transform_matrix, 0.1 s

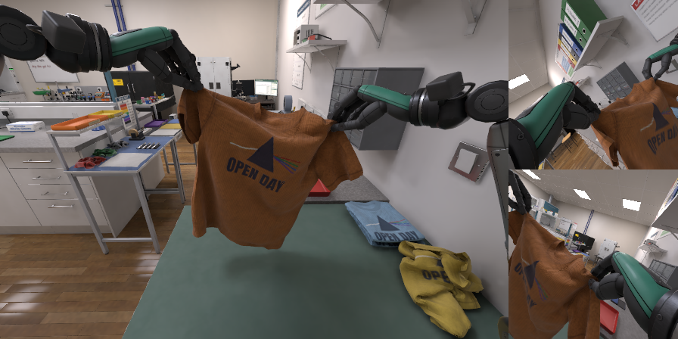R 542 -172 1306, 42 53 -73, 74 27 62, 0, tips 15 48 121, 20 61 126, 3 56 124, -12 52 122, -28 54 109. L 529 113 1392, 51 -49 -71, -50 50 -71, 0, tips 14 -45 123, 21 -50 125, 3 -52 126, -13 -47 122, -27 -49 110. Base. Head 0 24. Camera 113 0 1422, 89 0 -45, 0 -100 0
right matrix: -0.526 0.740 0.418 0.542 0.802 0.268 0.534 -0.172 0.283 0.617 -0.735 1.306; gripper: 0.000; thumb: 0.015 0.048 0.121; index: 0.020 0.061 0.126; middle: 0.003 0.056 0.124; ring: -0.012 0.052 0.122; little: -0.028 0.054 0.109
left matrix: -0.702 -0.500 0.507 0.529 -0.712 0.499 -0.494 0.113 -0.006 -0.708 -0.706 1.392; gripper: 0.000; thumb: 0.014 -0.045 0.123; index: 0.021 -0.050 0.125; middle: 0.003 -0.052 0.126; ring: -0.013 -0.047 0.122; little: -0.027 -0.049 0.110
base: 0.000 0.000 0.000
head: -0.001 0.420

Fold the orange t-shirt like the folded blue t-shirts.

right matrix: -0.454 0.727 0.515 0.553 0.866 0.225 0.446 -0.168 0.209 0.648 -0.732 1.330; thumb: 0.019 0.067 0.111; index: 0.020 0.040 0.118; middle: 0.004 0.051 0.122
left matrix: -0.603 -0.554 0.574 0.541 -0.798 0.424 -0.429 0.127 -0.005 -0.716 -0.698 1.390; thumb: 0.019 -0.073 0.108; index: 0.019 -0.033 0.117; middle: 0.005 -0.041 0.120
